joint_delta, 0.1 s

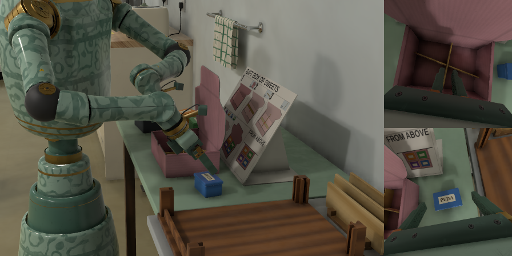R joints 48 48 -60 98 -140 57 -9, 546 -205 874, 47 37 -80, 61 -79 0, 109. L joints 66 6 -95 102 83 -130 -11, 400 -1 872, 41 20 -89, 45 -89 0, 18. Torso joints 358. Base. Camera 897 -1561 1412, -26 92 -30, 96 28 1

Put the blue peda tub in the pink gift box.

R488474494467492478495500 B500500500
